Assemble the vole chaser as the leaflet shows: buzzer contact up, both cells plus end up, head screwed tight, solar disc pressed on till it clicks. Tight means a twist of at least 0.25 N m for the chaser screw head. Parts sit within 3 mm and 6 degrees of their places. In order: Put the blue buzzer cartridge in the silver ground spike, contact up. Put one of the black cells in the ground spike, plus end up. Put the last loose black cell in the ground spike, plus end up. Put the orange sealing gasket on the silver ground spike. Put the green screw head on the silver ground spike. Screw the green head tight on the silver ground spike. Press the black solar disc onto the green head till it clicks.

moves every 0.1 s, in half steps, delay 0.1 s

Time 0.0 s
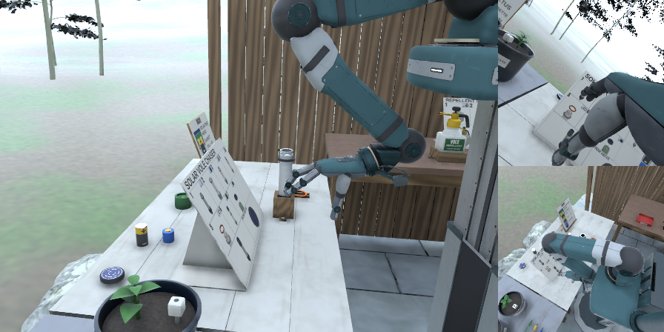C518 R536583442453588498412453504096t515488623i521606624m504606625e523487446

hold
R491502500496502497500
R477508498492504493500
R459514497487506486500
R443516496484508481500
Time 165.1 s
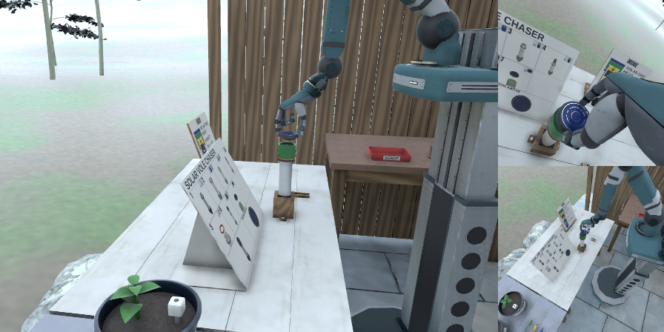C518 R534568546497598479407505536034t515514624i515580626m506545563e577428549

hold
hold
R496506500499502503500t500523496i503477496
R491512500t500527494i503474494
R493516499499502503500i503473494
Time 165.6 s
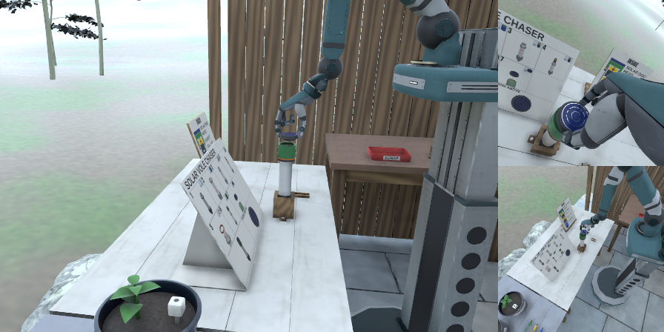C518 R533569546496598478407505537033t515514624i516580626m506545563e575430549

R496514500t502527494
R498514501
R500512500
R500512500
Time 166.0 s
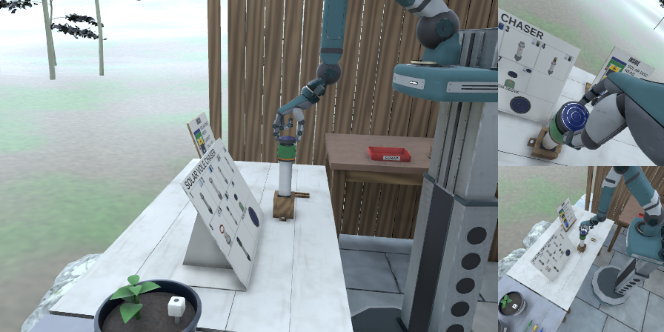C518 R532572546495597478407504538033t513514624i516580626m506545563e572433549

R500512500
R500510500
Rt504527495
hold
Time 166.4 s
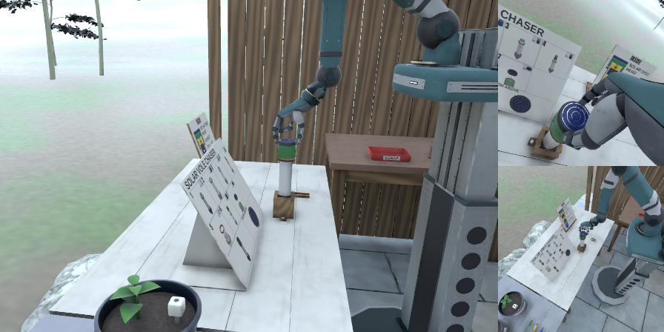C518 R532574546495597478407504538033t514514624i516580626m506545563e571434549

R500500500
R500496500
R503494501
hold
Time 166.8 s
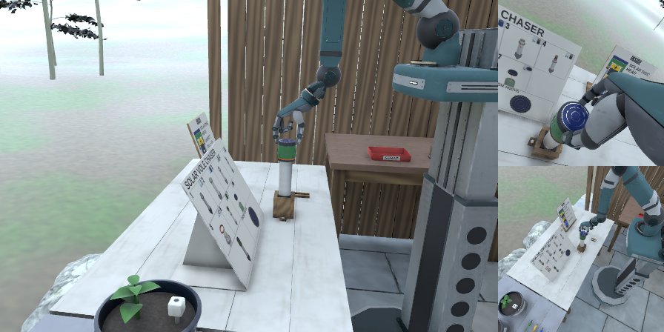C518 R532573546495597478407504538033t514514624i516580626m506545563e572434549

hold
hold
R500500500
Rt505528494
hold
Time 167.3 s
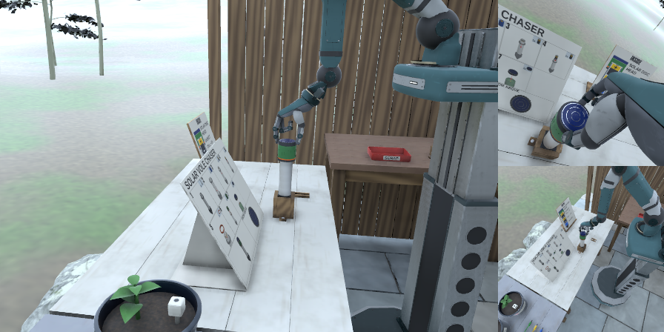C518 R532573545495597478407504537033t515514624i516580626m506545563e572434549

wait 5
Rt503520497i501481497
R501496502t501506500i500494500
R501494502t500499500i500501500
Rt500497500i500503500
Rt500494500i500505500m500500501
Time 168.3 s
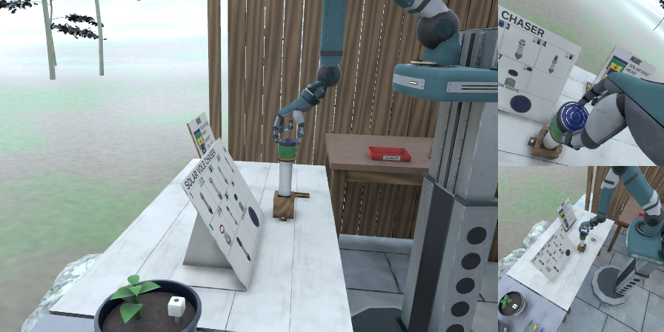C518 R532573546495597478407504538037t515512624i516582626m506545563e572433549

Rt501487499i500512499m500499505
Rt501490500i500509500m500500506
Rt500495500i499505500m500500506
Ri499500500m500500506
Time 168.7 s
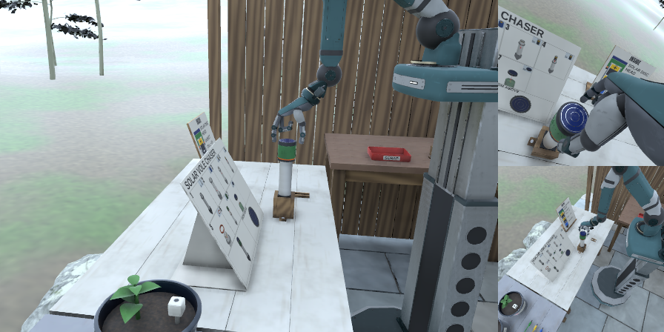C518 R533573546495597478407504538052t515501624i516592626m506544569e572433549

Rt500501500m500499505
R500494500
R500474500m500500502
R504452503
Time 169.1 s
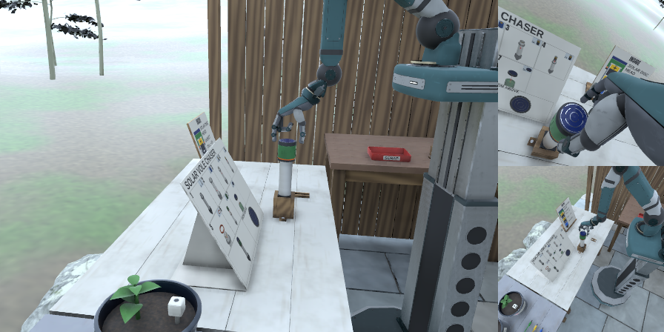C518 R533570546495597478407504538050t515502624i515591626m506543573e574431549

R515436508500502500500
R528434513500504500500
R535456519500506500500
R535482517500506500500
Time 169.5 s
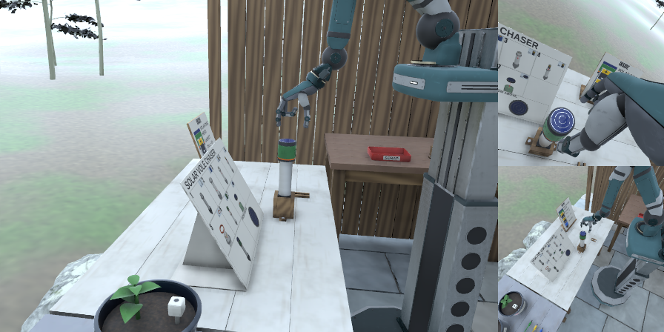C518 R538558548494597478409503540050t515502624i515591626m506544574e586420549

R520496510
hold
hold
hold
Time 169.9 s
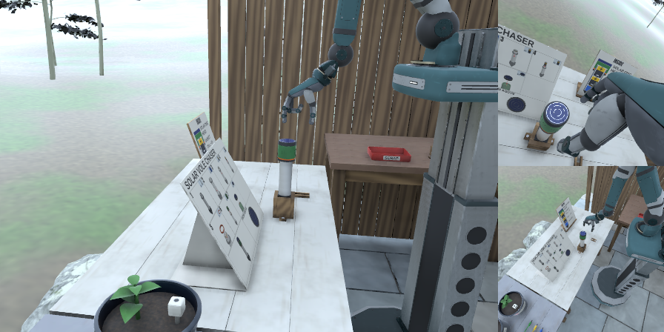C518 R540558550494597479409504542050t515502624i515591626m506544574e587419550

hold
hold
hold
hold
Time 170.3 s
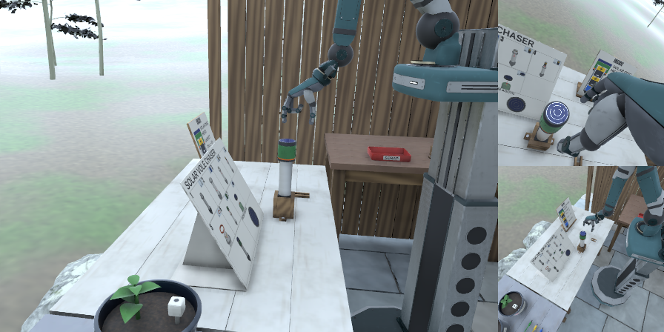C518 R540558550494598479409504542050t515502624i515591626m506544574e587419550

hold
hold
hold
hold
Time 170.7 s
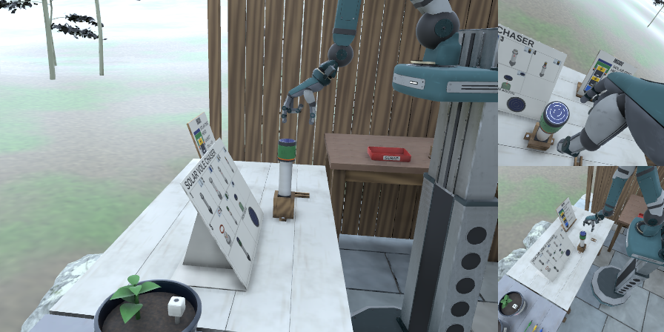C518 R540558550494598479409504542050t515502624i515591626m506544574e587419550

done
